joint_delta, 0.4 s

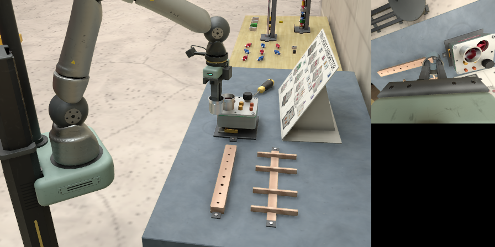R joints 0 14 -23 107 6 61 25, 467 -151 168, -1 0 -100, 77 64 -1, 16. Torso joints 478. Base. Camera -150 -1234 746, 37 80 -47, 90 -44 -4

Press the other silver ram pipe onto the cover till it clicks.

R434555521375514570592507 B500500500
